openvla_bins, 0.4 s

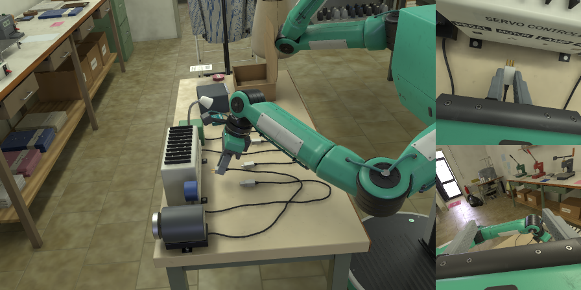R 252 -409 1025, -48 55 -68, -86 -15 49, 110. L 10 63 1087, -31 81 50, 0 -53 85, 17. Camera 683, -8 -85 -53

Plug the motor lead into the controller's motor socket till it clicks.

128 128 128 128 128 128 255 125 129 128 128 129 128 0
